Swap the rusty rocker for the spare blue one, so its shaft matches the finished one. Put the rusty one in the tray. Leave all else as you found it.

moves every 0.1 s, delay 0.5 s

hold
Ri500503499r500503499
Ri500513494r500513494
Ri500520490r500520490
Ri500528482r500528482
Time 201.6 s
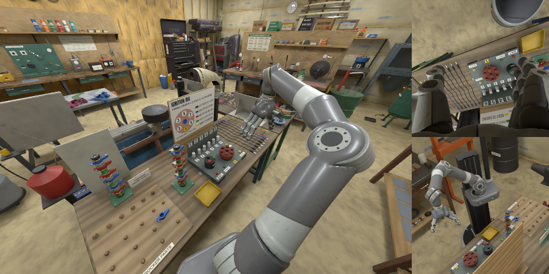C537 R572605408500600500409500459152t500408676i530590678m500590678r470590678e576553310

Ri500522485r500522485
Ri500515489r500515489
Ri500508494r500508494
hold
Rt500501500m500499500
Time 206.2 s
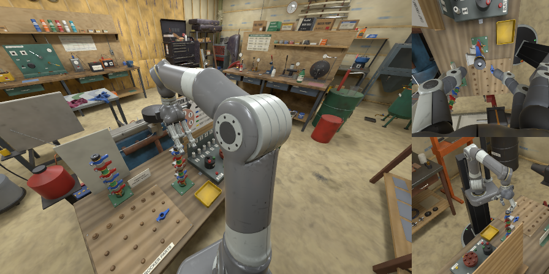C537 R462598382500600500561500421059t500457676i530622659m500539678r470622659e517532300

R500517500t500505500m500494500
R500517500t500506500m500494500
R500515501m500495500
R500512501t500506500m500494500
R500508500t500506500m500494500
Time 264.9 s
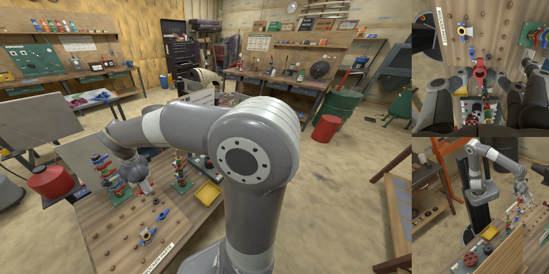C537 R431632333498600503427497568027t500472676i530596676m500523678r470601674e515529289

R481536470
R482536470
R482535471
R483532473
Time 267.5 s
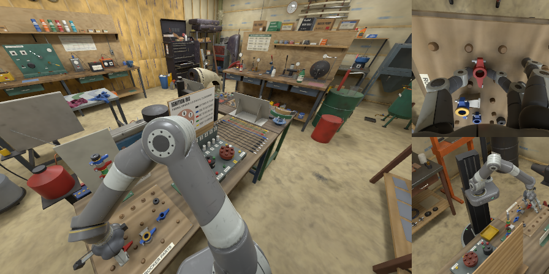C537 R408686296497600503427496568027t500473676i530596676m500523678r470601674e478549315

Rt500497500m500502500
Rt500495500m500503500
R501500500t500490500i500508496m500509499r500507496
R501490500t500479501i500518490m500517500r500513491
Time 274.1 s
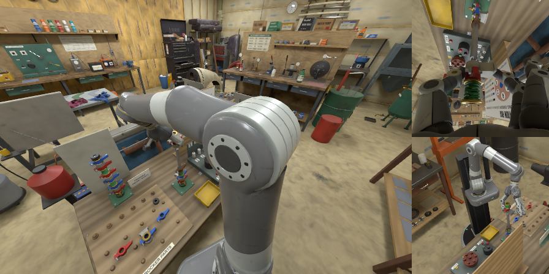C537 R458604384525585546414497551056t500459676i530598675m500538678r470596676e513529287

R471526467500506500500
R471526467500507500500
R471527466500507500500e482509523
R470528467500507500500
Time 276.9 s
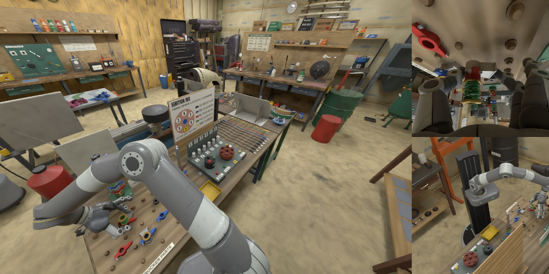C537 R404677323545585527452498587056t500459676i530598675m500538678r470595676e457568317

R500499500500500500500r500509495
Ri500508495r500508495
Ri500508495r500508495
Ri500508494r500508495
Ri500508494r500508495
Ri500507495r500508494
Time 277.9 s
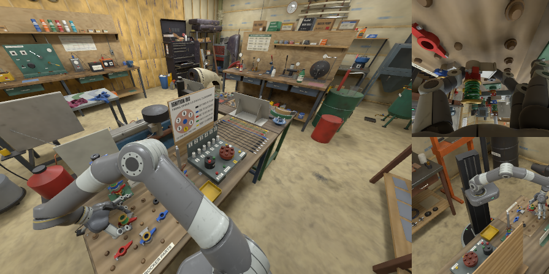C537 R404677323546585527452497588056t500459676i530613667m500538678r470610668e457568317

R501517500
R502516500500500501500
R501512500
R501507500
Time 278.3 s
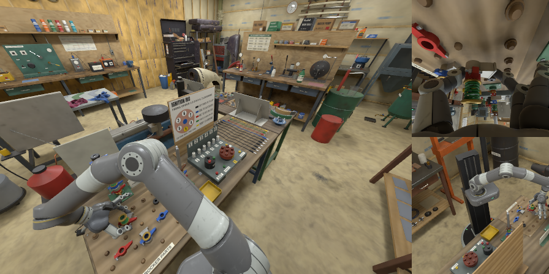C537 R404677323545585527452497588056t500459676i530620661m500538678r470617663e457568317

R500503499
hold
hold
R500502500t500507499i500501499m500489498r500503498
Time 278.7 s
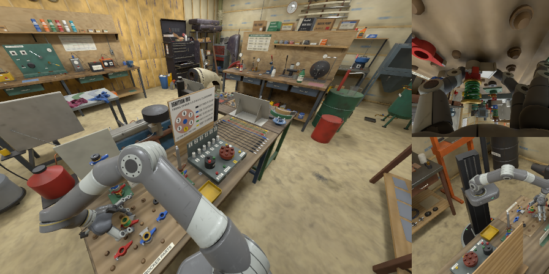C537 R405684323545585527452497588056t500459676i530620662m500538678r470618662e455572319

Rt500499500i500501500m500499500r500499500
Rt500498500m500501500r500499500
Rt500497500m500502500
Rt500496500i500499501m500503500
R500500499t500492500i500501499m500508500r500503499
R495493496t500491500i500503497m500508500r500503498
R489484494t500492500i500504496m500506500r500505497
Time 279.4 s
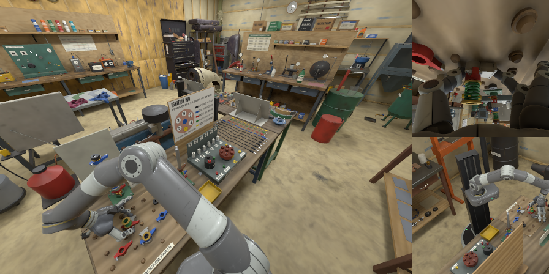C537 R405686323545585527452497588057t500458676i530620661m500538678r470619661e455573319

R490477493t500498500i500505496m500502500r500503497e499495492
R497475493500499499500e504490494
R513475497500497499500t500502500r500505496e514480497
R529478501500495500500e526471501
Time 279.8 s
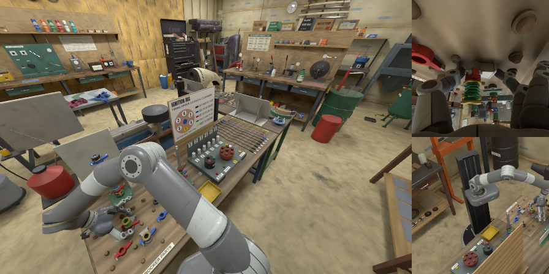C537 R405686323545585527452497588067t500453676i530620661m500544678r470620661e455573319

R541479510500494500500i500501499r500504496e536467503
R544478517500493500500e541466501
R542479524500493499500r500501499e542469500
R539480530500493499500
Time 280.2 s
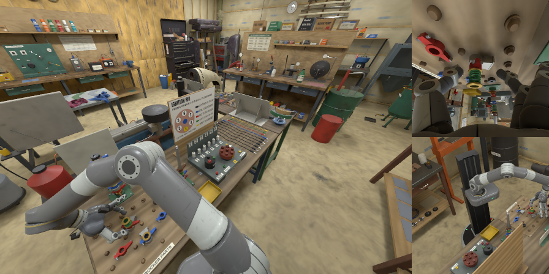C537 R404675320545585528450498587075t500449676i530624658m500547678r470621660e457567316

R535482536500493499500
R531483540500494500500
R527485543500494500500
R525487545500494499500
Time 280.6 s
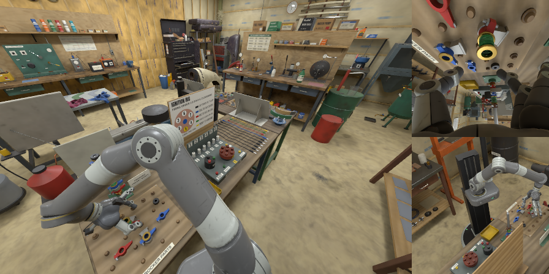C537 R419666325541585533442497581074t500450676i530624657m500547678r470625657e470555316

R523488545500494499500e524491499
R520488542501494500500e522493500
R515491531501496500500
R509494519501497500500
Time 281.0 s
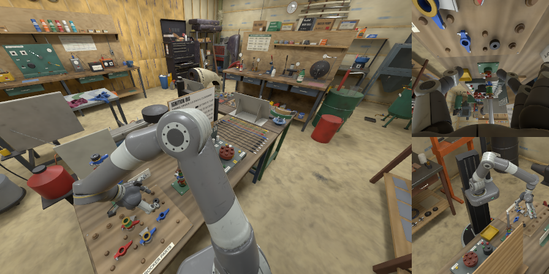C537 R434658342537585537434497575074t500450676i530624657m500547678r470625656e488544314

R504497510
R503499505
R502499503
hold
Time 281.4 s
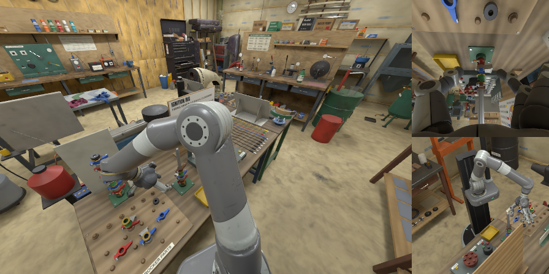C537 R444653361534585540427497568074t500450676i530624657m500547678r470625656e499540313

hold
R500500500
hold
hold
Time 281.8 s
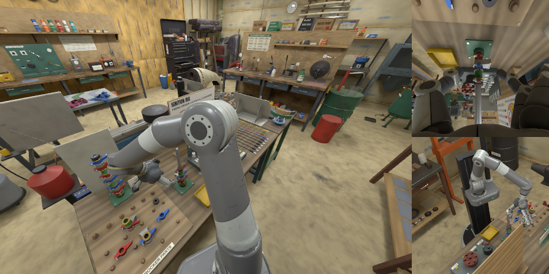C537 R446652365534585541426497567074t500450676i530624657m500547678r470625656e502539313

R503500504t500505500m500495500
R507500508
R511500511t500505500m500495500
R512500512t500505500m500495500
R512500513t500505500m500495500
R513500514t500505500m500495500
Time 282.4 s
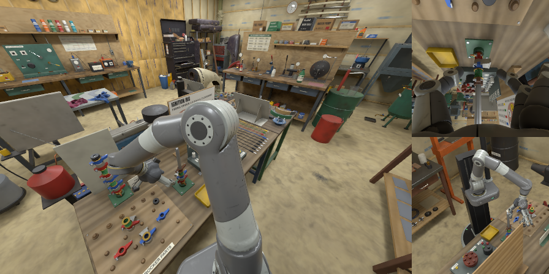C537 R446652366534585541426497567074t500450676i530624657m500547678r470625656e502539313

R513500514t500505500m500495500
R512500513t500505500m500495500
R512500512t500505500m500495500
R511500511t500505500m500495500
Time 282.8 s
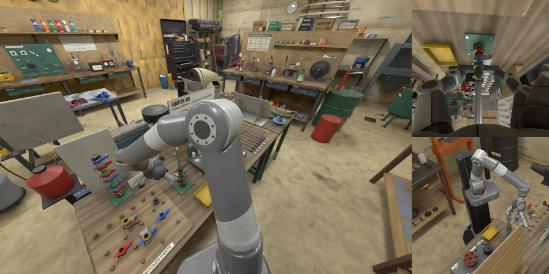C537 R451652371533585541426497567062t500456676i530624657m500541678r470625656e504538313

R510500510t500505500m500495500
R508500509t500505500m500495500
R505499506t500505500m500495500
R503499504t500505500m500495500
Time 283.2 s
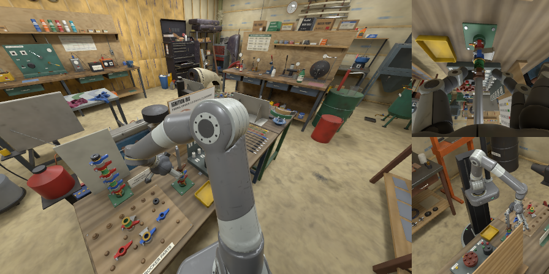C537 R456652377534585541426497567052t500461676i530624657m500536678r470625656e506538313

R502500502500499500500t500505500m500495500
Rt500505500m500495500
Rt500505500m500495500
Rt500501500m500495500
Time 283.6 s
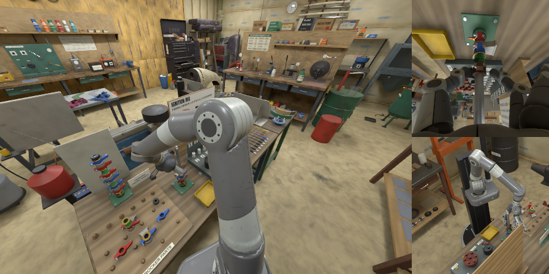C537 R460652381534585541426497567041t500466676i530624657m500530678r470625656e508537313

Rt500501499m500498499
Rt500504499i500498502m500494498r500497503
Rt500508497i500493506m500490496r500493506
Rt500509498m500489496r500493506
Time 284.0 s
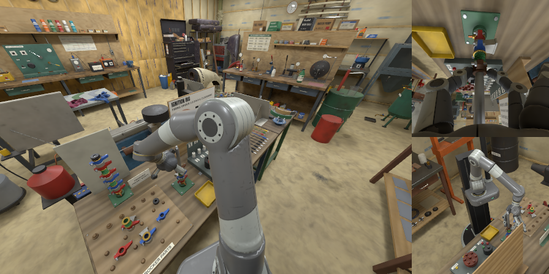C537 R461652382533585541425497566030t500471676i530624657m500525678r470625656e508537313

Ri500492506m500489496r500493506
R500499500t500508498i500492506r500492506
R500497500i500492506r500492506
R500492500i500492505r500492506
R500483499i500492505r500492505
R500474500i500492505
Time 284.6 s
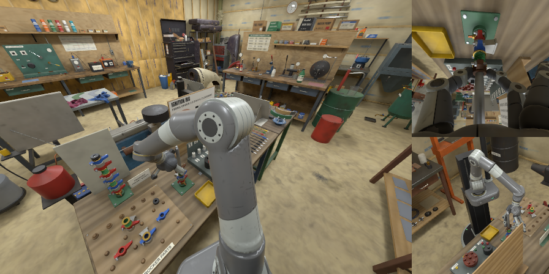C537 R461652382533585541425497566027t500472676i530619662m500523678r470620661e508537313

R500464500i500492505r500497502
R499457500i500493504r500496502e508492480
R500454500i500496502r500495503
R500455500r500497502
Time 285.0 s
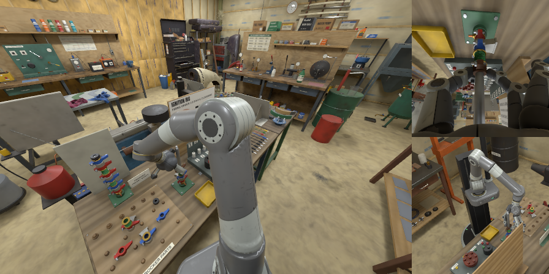C537 R461651382533585541425497566027t500472676i530611668m500523678r470612668e509537312

R499455500i500498501r500497501
R500455500
R500455500i500498501r500499500
R500456499r500497501
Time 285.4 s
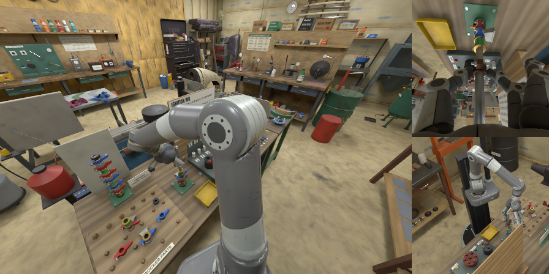C537 R461636382533585542425497566027t500472676i530601674m500522678r470606671e512533304

R503462495500501499500r500496502
R509470489500503499500
R517480478500505500500i500499500r500496502
R524490467500507500500
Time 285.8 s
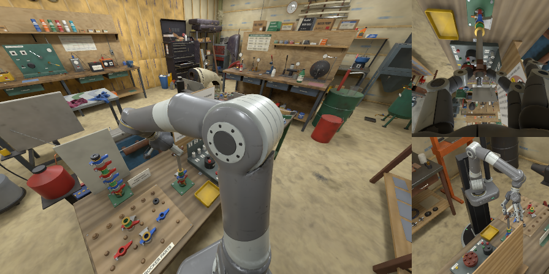C537 R461616381533585541425497566027t500472676i530599675m500522678r470600674e513530294

R529500462500508499500
R530508463500509499500i500498501
R531519469500511500500
R530529475499511500500
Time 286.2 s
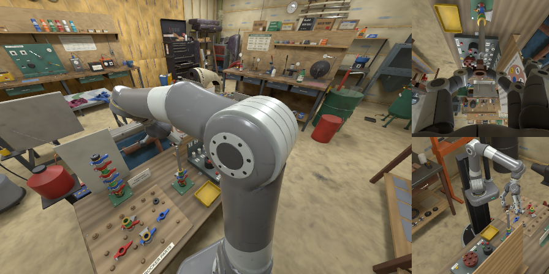C537 R464598378534585540427497568027t500472676i530598676m500522678r470597676e515528283

R525538484499511500500
R520544493500510499500
R516548500499509499500
R514548503499508500500
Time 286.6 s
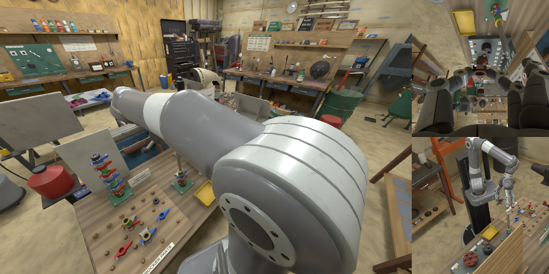C537 R476599362539585537436496577027t500472676i530596676m500522678r470595676e516528263

R512548506500508501500
R511548506500507501500
R511549506500507500500
R512548506500507500500
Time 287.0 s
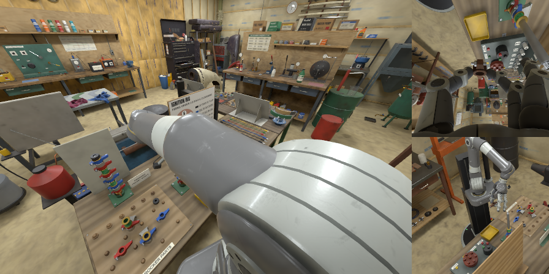C537 R487617356545584530449497586027t500472676i530595677m500522678r470595677e516528265

R511548506500507501500e502508549
R511547506501507501500
R512547506500506500500
R510543506500506500500
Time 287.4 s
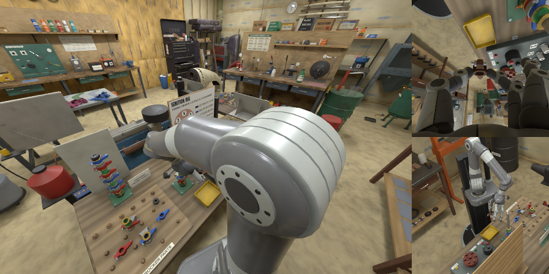C537 R492637358547585524458497591027t500472676i530595677m500522678r470595677e516528277

R507531504501504501500
R504518502501502501500
R502509500
R501505501500501500500
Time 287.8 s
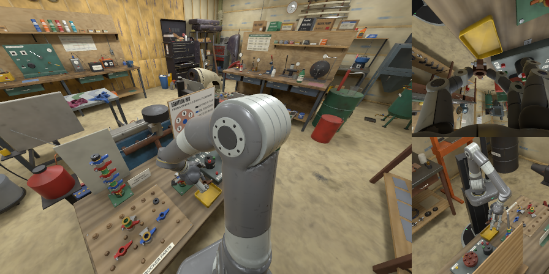C537 R498661361550585518471497596027t500472676i530595677m500522678r470595677e515534306

R501502501
hold
R500500500
hold
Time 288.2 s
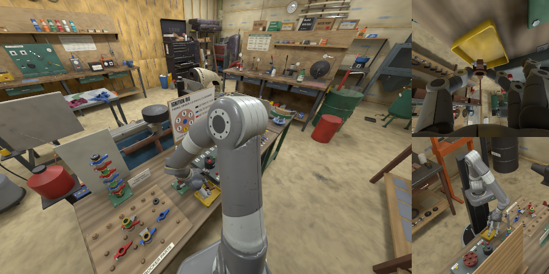C537 R501673362551585515476497597027t500472676i530595677m500522678r470595677e515538315

hold
hold
Ri500506497m500490497r500506497
hold
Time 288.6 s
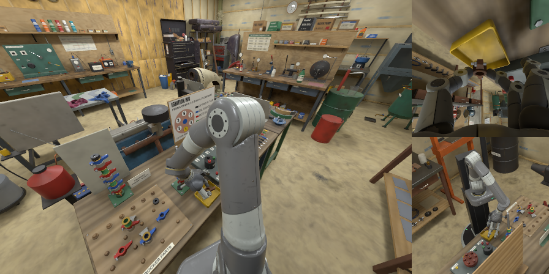C537 R501675363551585515477497597027t500472676i530595677m500522678r470595677e515538316

hold
Ri500506497r500506497
Ri500506497r500506497
Ri500506497r500506497
Ri500505497r500505497
Ri500505497r500505497
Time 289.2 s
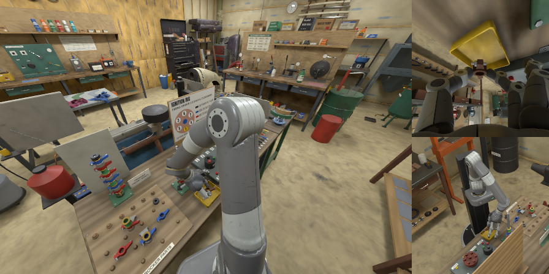C537 R501675362551585515477497597027t500472676i530599674m500523678r470599674e515538316

hold
hold
R500509499
R500519498
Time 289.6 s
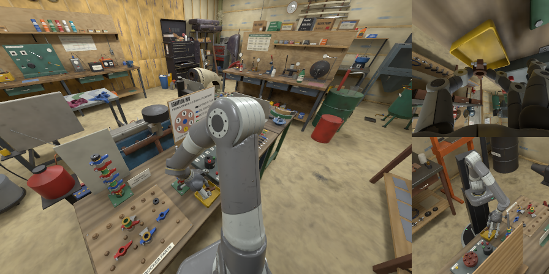C537 R501675362551585515477497597027t500472676i530606671m500523678r470606671e515538316

R501524499500500499500
R501524500
R500518500
R500512500e499509512
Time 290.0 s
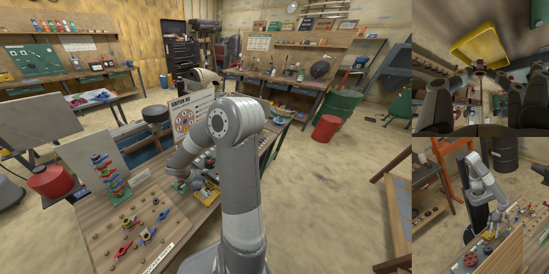C537 R501675363551585515477497597027t500472676i530609669m500523678r470610669e515538317

R500506499
hold
Rt500505499i500505496r500505496
hold
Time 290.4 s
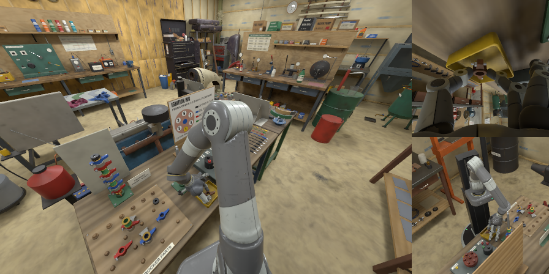C537 R502686362552584514477497597027t500472676i530610669m500523678r470610669e512544325

Rt500504499i500503498m500492498r500503498
Rt500501500i500499501m500497500r500499501
R500502500500499500500t500499500i500496503m500501500r500496503
Rt500498500m500502500
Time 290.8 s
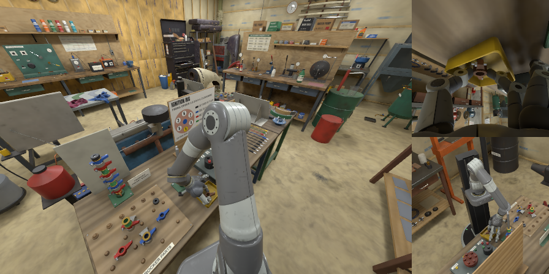C537 R501688362552584514477497597027t500473675i530610669m500523678r470610669e512546328

R500502500501500500500t500496500m500503499
Rt500495500m500504499
R499500500t500485501i500507495m500514500r500507495
R494493498t500481501i500510492r500510492
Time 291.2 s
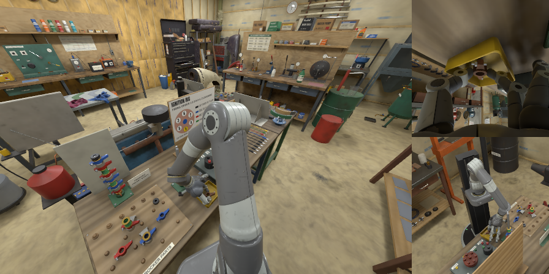C537 R501688362552584514477498597027t500473675i530613666m500524678r470613666e512546328

R488484496500500501500t500480500i500512491r500511491
R482478492t500493500i500509493r500508493
R479478485500499501500t500501500r500506495
R478483473500496501500i500502498
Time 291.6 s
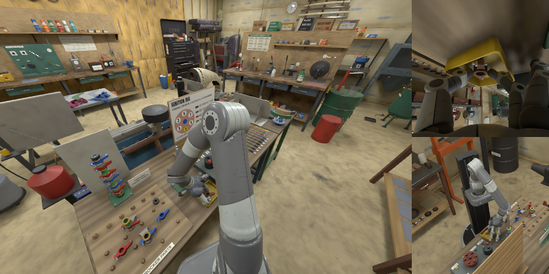C537 R501688362552584515476497597033t500471675i530610668m500527678r470610668e511546328

R480488461500493500500t500504500
R480492455499492500500
R480494453499492500500i500503497e493492481
R480494452499491500500e493494482
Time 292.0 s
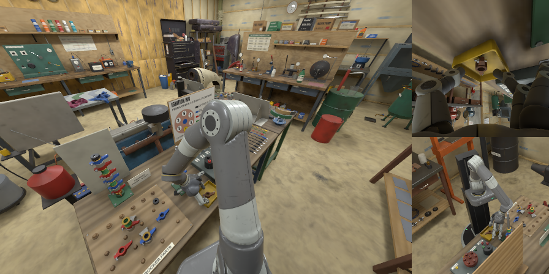C537 R495681359551584515476497597062t500454676i530623658m500539678r470622659e511543323

R478494453499491500500
R472495456499490500500
R466497462499489500500
R459499472499489500500
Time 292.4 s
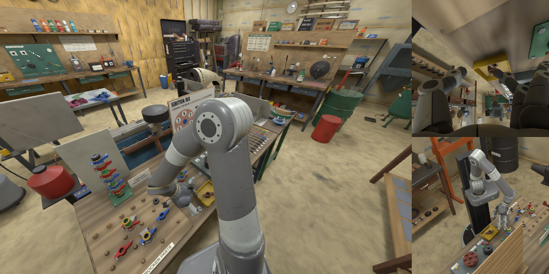C537 R486676342549585521466497594058t500458676i530621660m500539678r470624657e508537313

R453500483499488500500
R451503497499488500500e472517518
R451505509500489500500e473519520
R454505518500490500500
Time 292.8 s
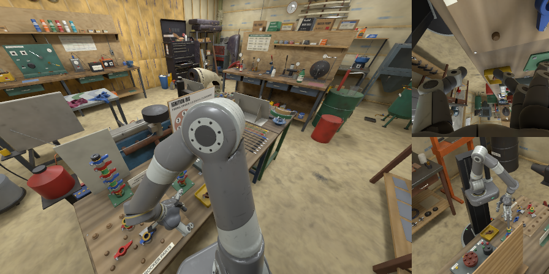C537 R474673322545585528451496587058t500458676i530622660m500539678r470624657e503535305

R459505520500492501500
R471504516500494501500
R483503511500496501500
R491501507
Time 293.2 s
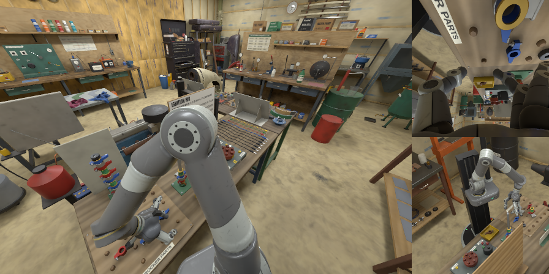C537 R454673317540585536436497577058t500458676i530622660m500539678r470624657e492540309

R494500504501498501500
hold
hold
R500500500500500500500
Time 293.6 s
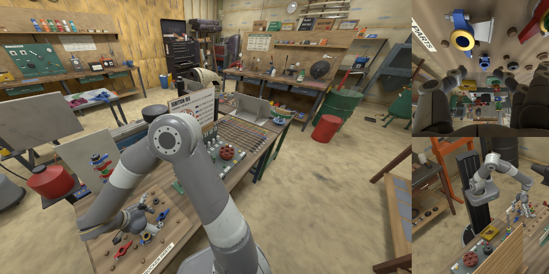C537 R438675325536585539428498570058t500458676i530622659m500539678r470624657e482547315

hold
hold
hold
R503505503t500505500i500503497m500495500
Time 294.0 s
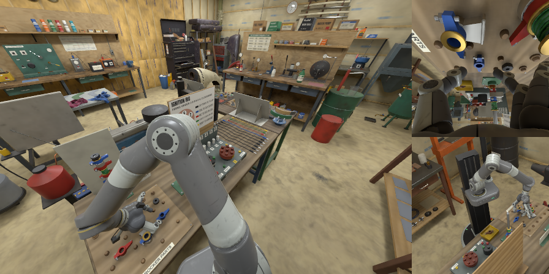C537 R436675326534585541427497568058t500458676i530622659m500539678r470624657e481548316

R506511506
R507514508m500495500
R508514508t500505500i500503497m500495500
R507514507500499500500t500505500m500495500
R507512506t500505500m500495500
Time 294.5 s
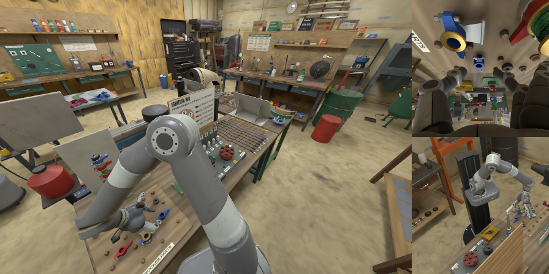C537 R436676326534585541427497568058t500458676i530622659m500539678r470624657e481548316

R506509505t500505500m500495500
R504506503t500505500m500495500
R501503502t500505500m500495500e501503506
R500501501t500505500m500495500e501502504
